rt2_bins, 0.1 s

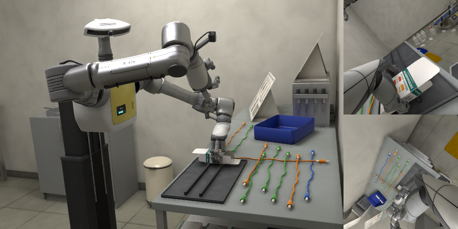R 626 -298 436, 6 100 -5, 11 -5 -99, 63, tips 15 28 134, 25 64 135, 5 150 123, -11 65 131. L 525 59 41, 0 -5 -100, -3 100 -5, 63, tips 12 -11 134, 25 -91 135, 6 -91 135, -11 -44 67. Base. Camera 945 -1412 563, -38 90 -21, 92 37 -7

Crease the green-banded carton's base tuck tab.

0 128 128 128 128 128 128 103 128 128 128 128 128 128 128 128 128 128 128 128 128 128 130 128 128 128 136 128 126 128 128 128 128 128 129 128 128 127 127 128 128 128
